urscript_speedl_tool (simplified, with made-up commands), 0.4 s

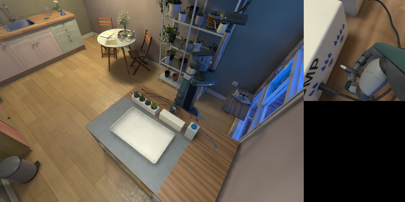R 271 1305 874, 14 70 -70, -58 63 51, 3, tips 18 34 106, 18 57 108, 6 46 62. Base. Camera 2159, 1 77 63, 100 -2 0

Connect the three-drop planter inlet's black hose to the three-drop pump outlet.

speedl(in_tool([0.035, 0.005, 0.019, 0.02, -0.08, -0.19]), a=5)
rq_move(255)
set_thumb([0.000, 0.000, 0.000])
set_index([0.000, 0.000, 0.000])
set_middle([0.000, 0.000, 0.000])
set_base([0.000, 0.000, 0.000])
